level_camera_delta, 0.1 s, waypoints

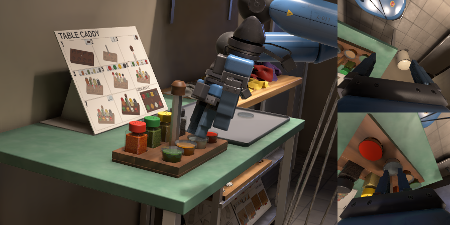R 99 355 1345, -30 94 -18, 52 0 -85, 24. L 129 248 1060, -17 98 3, -20 0 -98, 94. Base. Camera 422, 2 23 97, 100 -8 0

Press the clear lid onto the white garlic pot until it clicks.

R502497503499500499540 L498500500500501500500 B500500500
